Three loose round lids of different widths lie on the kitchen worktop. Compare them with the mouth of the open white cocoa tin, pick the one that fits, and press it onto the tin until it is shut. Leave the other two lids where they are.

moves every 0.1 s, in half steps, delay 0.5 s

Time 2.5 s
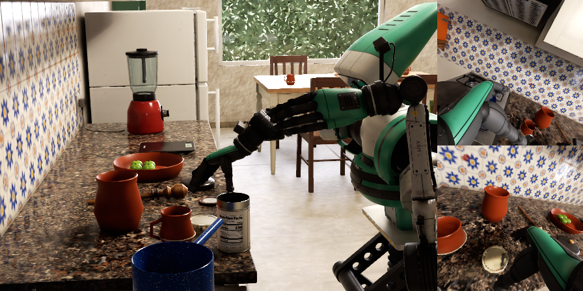C513 R490620632480594473412495547096t515488623i521606624m504606625r487607622l472604602e533592716 L536553546438544565577516562096t515512623i521394624m504394625r487393622l472396602e596619513

R493512495
R486524489
R481538484
R479546482
R483552483
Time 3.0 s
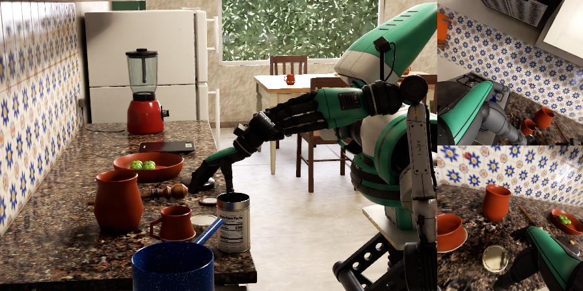C513 R490620632480594474412494546096t515488623i521606624m504606625r487607622l472604602e533592716 L536553546438544565577516562096t515512623i521394624m504394625r487393622l472396602e596619513

R488552488
R493542495
R496530497
R500520500
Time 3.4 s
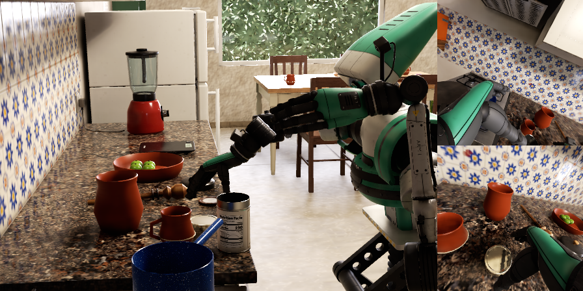C513 R488624630480594474412495546096t515488623i521606624m504606625r487607622l472604602e533594714 L536553546438544565577516562096t515512623i521394624m504394625r487393622l472396602e596619513

R500514500
R500508500
hold
hold
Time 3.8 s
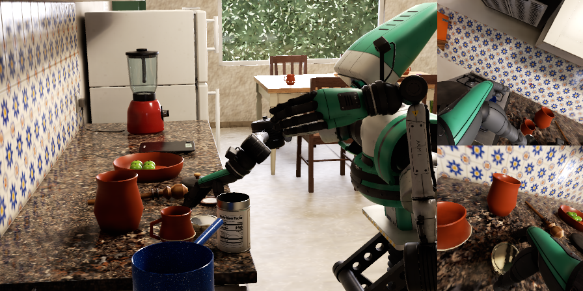C513 R485635627480594474412495546096t515488623i521606624m504606625r487607622l472604602e533598712 L536553546438544565577516562096t515512623i521394624m504394625r487393622l472396602e596619513

Rr500499500
R500500500t500505501i500495501m500495500r500495500l500497502
Rr500494500
Rt500505501i500495501m500495500r499494500l500497502
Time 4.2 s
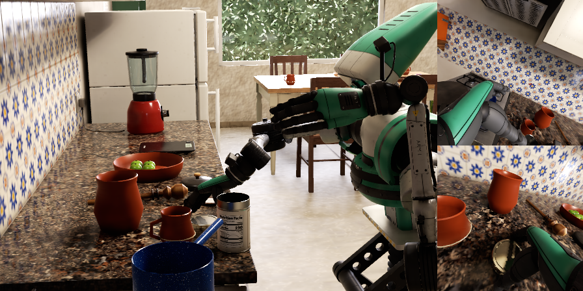C513 R485637627480594474412494546096t515488623i521606624m504606625r488607621l472604602e533599712 L536553546438544565577516562096t515512623i521394624m504394625r487393622l472396602e596619513

Rt500508501i500495500m500495500r499494500l500496502
Rt500508501i500495500m500495500r499493501
Rt499508501i500496500m500495500r500493501l500497501
Rt499507500i500495500m500495500r500493501
Rt499506500m500495500
Rt499501500i500501500m500495500r500494500l500496502
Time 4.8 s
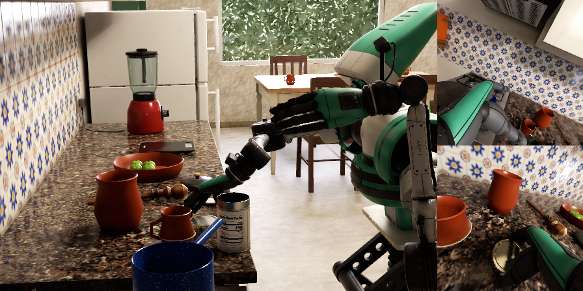C513 R485637627480594474412494546094t515491624i521600626m504601625r488602621l472601604e533599712 L536553546438544565577516562096t515512623i521394624m504394625r487393622l472396602e596619513

R502500500t499503501i500499500m500499500r500494500l501493503
R502486500t500517501i500492501m500497500r500492500
R502464498t500531500i500485501m500493500r499495500
R503430494498498500500t502540496i499480500m500489499r500497500
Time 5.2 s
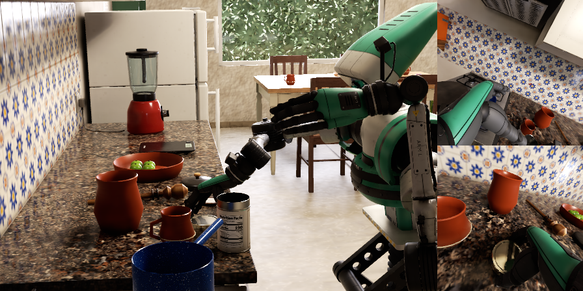C513 R485637627480594474412494546082t516497624i521594625m504594625r488597621l472597606e533599712 L536553546438544565577516562096t515512623i521394624m504394625r487393622l472396602e596619513

R506408491500496500500m500488499
R511396484500494500500t502536496i499479500r500494500
R515398474500494500500m501487499
R522404461500492500500e484438464
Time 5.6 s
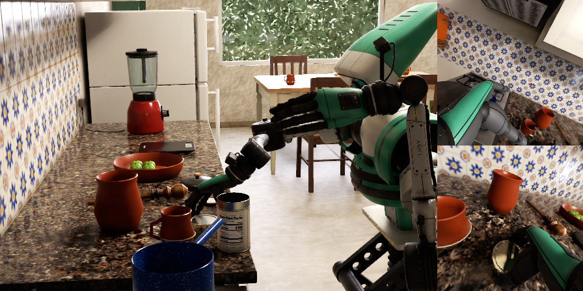C513 R485635627480594474412494546079t515499624i521594625m504594625r488590621l473591608e532597712 L536553546438544565577516562096t515512623i521394624m504394625r487393622l472396602e596619513

R528412448500492500500e485432459
R537426434500492500500e488426445
R543442425500492500500t500536496r501496500e492428435
R546462419500492500500e497432432
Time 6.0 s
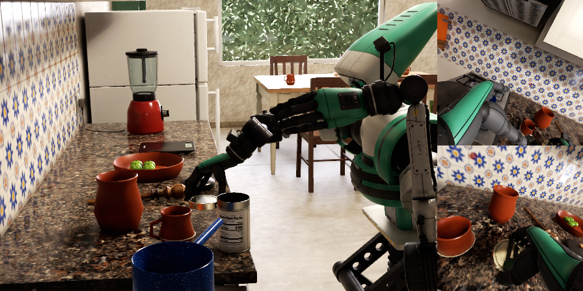C513 R486620625481594473411495544077t516502625i521594625m503594625r487589621l473590609e531591710 L536553546438544565577516562096t515512623i521394624m504394625r487393622l472396602e596619513

R546480421500494500500e500446435
R534494439500496500500e503458450
R522500461500496500500e506464467
R512502482t499536496e504480489
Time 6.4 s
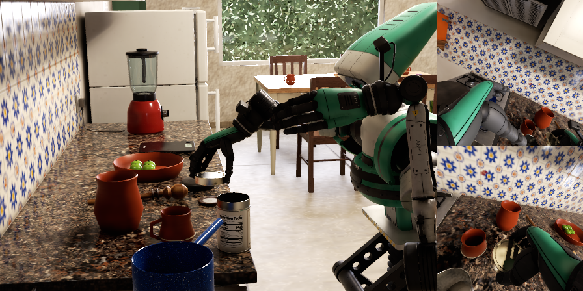C513 R492600613482594472408495539077t517501624i521594625m504594625r487588621l473590609e528574698 L536553546438544565577516562096t515512623i521394624m504394625r487393622l472396602e596619513

Re502490498
hold
hold
hold
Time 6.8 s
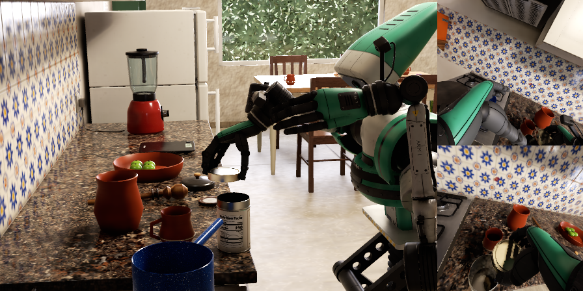C513 R500597599483594471407494536077t517501624i521594625m504594625r488588621l473590609e528565688 L536553546438544565577516562096t515512623i521394624m504394625r487393622l472396602e596619513

R510500488503500507500
R525502474507500516500e507474463
R540510459511502527500e518452438
R546518452514502533500e525448421
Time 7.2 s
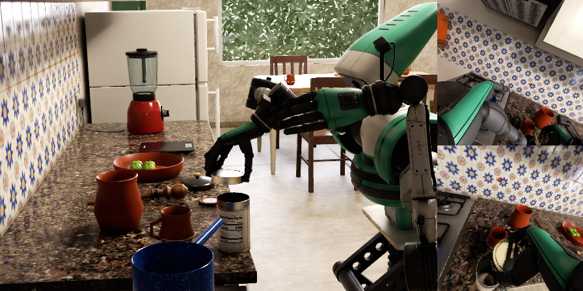C513 R501597598484594471406495535078t516501624i521594625m504594625r488588621l473590609e528564687 L536553546438544565577516562096t515512623i521394624m504394625r487393622l472396602e596619513

R536526460515500529500e526458428
R521526475510500520500e520474449
R501524494506500511500
R491520504
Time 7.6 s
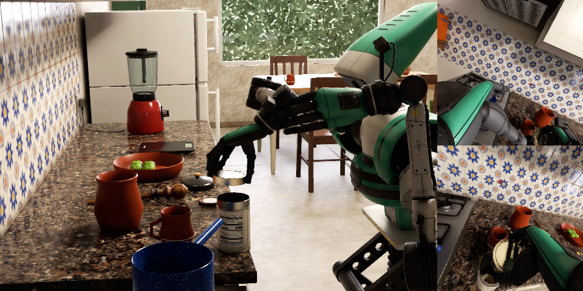C513 R504597595477594474407487535078t516501624i521594625m504594625r488588621l473590609e530559681 L536553546438544565577516562096t515512623i521394624m504394625r487393622l472396602e596619513

R484510507
R485506505
R485502505
R487500506498500498500
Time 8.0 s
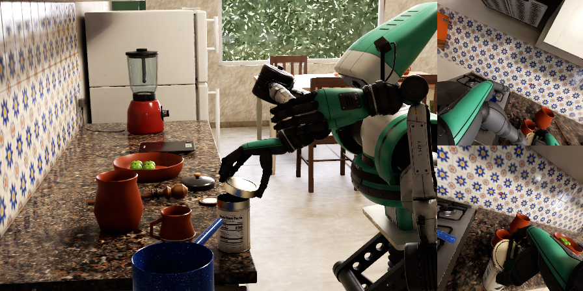C513 R509602588460590482412467533078t516501624i521594625m504594625r488588621l473590609e534553670 L536553545438544565577516562096t515512623i521394624m504394625r487393622l472396602e596619513

R487500506497500493500
R487502506494500487500
R485504505492500480500
R487506506490500476500
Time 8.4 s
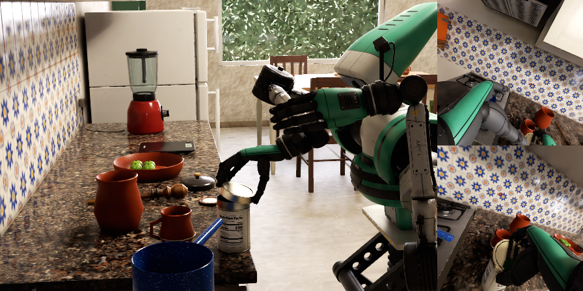C513 R506604589459590483412466533078t516501624i521594625m504594625r488588621l473590609e533554671 L536553546438544565577516562096t515512623i521394624m504394625r487393622l472396602e596619513

R489506506491500474500
R491506504492500476500
R493508503495500483500
R496508501496500491500
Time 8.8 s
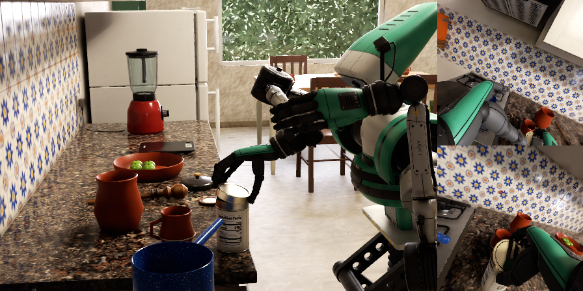C513 R504605590463591481410471533078t516501624i521594625m504594625r488588621l473590609e532555673 L536553546438544565577516562096t515512623i521394624m504394625r487393622l472396602e596619513

R498504502
hold
hold
R500508500
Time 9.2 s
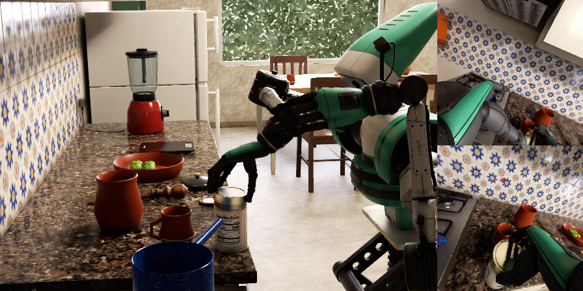C513 R502607591481595475407491535078t516501624i521594625m504594625r488588621l473590609e530559679 L536553546438544565577516562096t515512623i521394624m504394625r487393622l472396602e596619513

R500516500
R500518500500500498500
R500520500t499536497
R500524500
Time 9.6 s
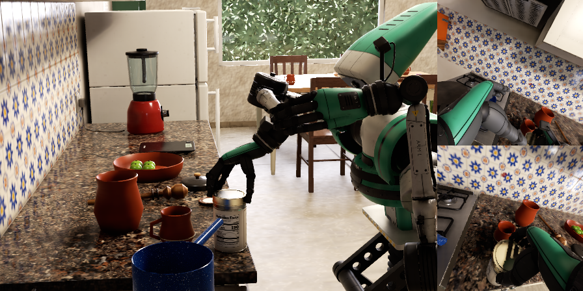C513 R502608591483595473407493535078t516501624i521594625m504594625r488588621l473590609e530559680 L536553546438544565577516562096t515512623i521394624m504394625r487393622l472396602e596619513

R500528500
R500530500t501537496i499480500m500489500
R500532500
R500532500
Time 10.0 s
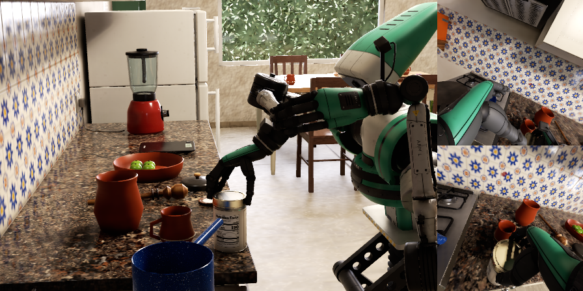C513 R502609591483595473407494535078t516501624i522594625m504594625r488588621l473590609e530560680 L536553546438544565577517562096t515512623i521394624m504394625r487393622l472396602e596619513

hold
hold
R498516498t499528499i498485501m500492500r500497500
R498504498t499509500i499495500m500497500r500499500
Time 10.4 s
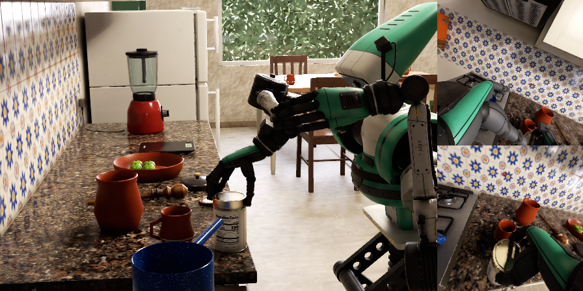C513 R502610591483595472407494535077t518501624i522594625m504594625r488588621l473590609e529561680 L537553546438544565577517562096t515512623i521394624m504394625r487393622l472396602e596619513

R498502498t500499500i500501500m500501500r500501500l500501500
R498500500502500500500t500499500i500501500m500501500r500501500l500502500
R500498500t500499500i500502500m500502500r500502500l500502499
R502494500t500499500i500502500m500502500r500503500l500502499
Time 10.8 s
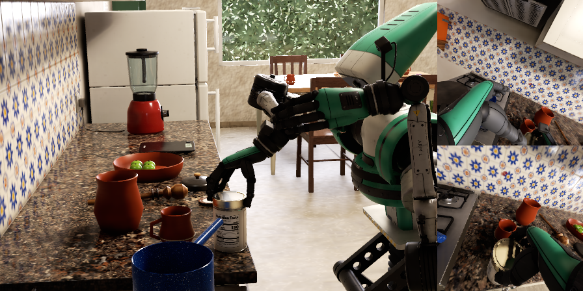C513 R502610591483595472406494535077t519502624i523594625m504594625r488588621l473590609e529561680 L537553546438544565577517562096t515512623i521394624m504394625r487393622l472396602e596619513

R502482500t499494500i500505500m500505500r500507500l500507497
R501466504t498490499i499506500m500510500r500512500l499512495
R508442514498500502500t498491499i499505500r500514500
R517426526497500504500t498495499i499504499l499507497
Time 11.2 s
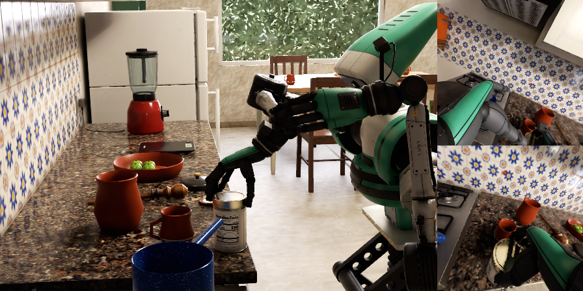C513 R502610591484595473406494535082t519499624i523596625m504596625r487590621l473591609e529560680 L536553546438544565577516562096t515512623i521394624m504394625r487393622l472396602e596619513

R529424542495500505500m500501500l499505497
R538438556493500507500t499500500
R545456565492500509500
R545472565492500509500
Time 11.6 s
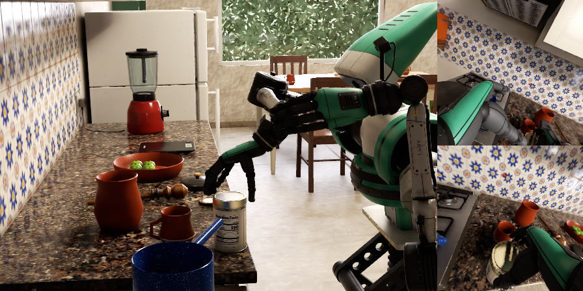C513 R502604592484595473406494535096t517489623i522603625m504605625r487602621l473600605e530558681 L536553546438544565577516562096t515512623i521394624m504394625r487393622l472396602e596619513

R535486551495500507500
R524494533495500503500
R511500516
R503500505500500500500
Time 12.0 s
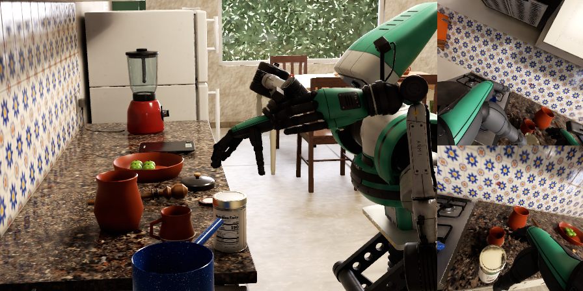C513 R508591600480593469407491535096t516488623i521605624m504606625r487607621l472602604e532553689 L536553546438544565577516562096t515512623i521394624m504394625r487393622l472396602e596619513

hold
hold
hold
hold
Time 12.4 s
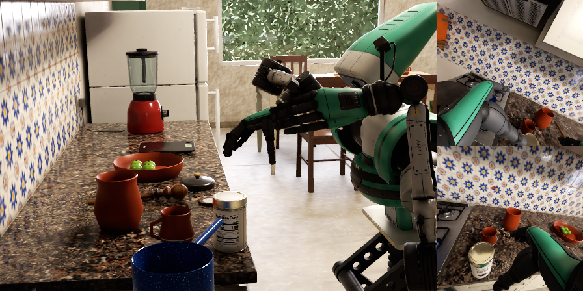C513 R514588609476591465407489536096t515488623i521605624m504606625r487607621l472602604e534552700 L536553546438544565577516562096t515512623i521394624m504394625r487393622l472396602e596619513

hold
hold
hold
hold
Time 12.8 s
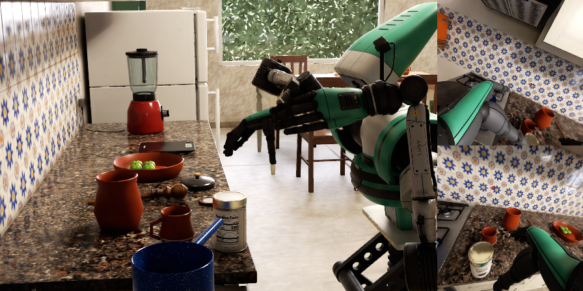C513 R514588609476591465407488536096t515488623i521605624m504606625r487607621l472602604e534552700 L536553546438544565577516562096t515512623i521394624m504394625r487393622l472396602e596619513

hold
hold
hold
hold
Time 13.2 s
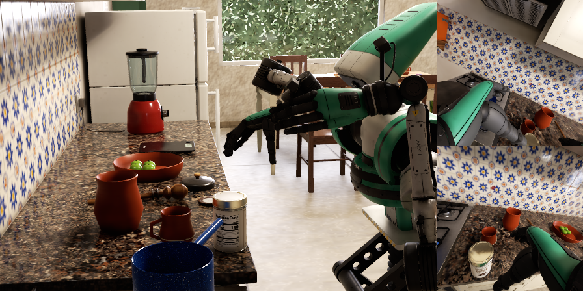C513 R514588609476591466407488536096t515488623i521605624m504606625r487607621l472602604e534552700 L536553546438544565577516562096t515512623i521394624m504394625r487393622l472396602e596619513

hold
hold
hold
hold
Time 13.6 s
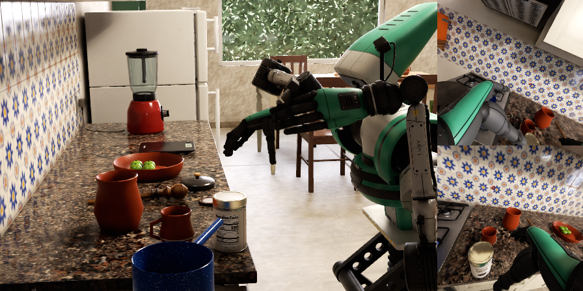C513 R514588609476591466407488536096t515488623i521605624m504606625r487607621l472602604e534552700 L536553546438544565577516562096t515512623i521394624m504394625r487393622l472396602e596619513

done
